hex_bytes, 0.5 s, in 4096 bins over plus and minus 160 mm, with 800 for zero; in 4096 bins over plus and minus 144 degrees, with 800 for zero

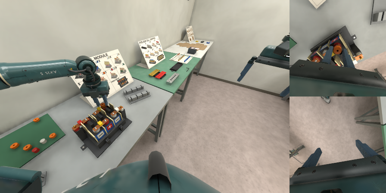R 427 201 296, 1 100 -1, -63 1 78, 110. L -225 364 361, 1 100 0, 99 -1 15, 31. Base. Camera 498, 0 66 75, 100 0 0

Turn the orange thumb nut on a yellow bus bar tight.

8008008008008008000007FF8048038018024E9B83800800800
